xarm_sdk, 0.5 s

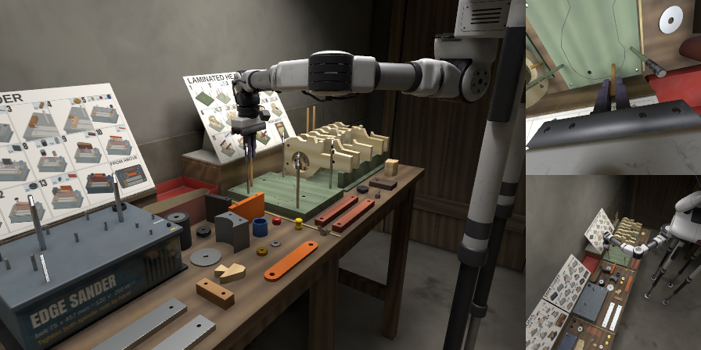R 754 218 937, -1 0 -100, -5 100 0, 9. Base. Camera -13 995 1248, 64 -69 -33, -74 -67 -2
arm.set_servo_cartesian([754.4, 218.2, 937.4, -179.8, -0.7, -177.3])
arm.set_gripper_position(69)
base.move(0.0, 0.0, 0.0)

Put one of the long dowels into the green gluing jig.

arm.set_servo_cartesian([755.1, 217.7, 917.3, -179.8, -0.8, -177.4])
arm.set_gripper_position(0)
base.move(-0.1, 0.0, 0.0)
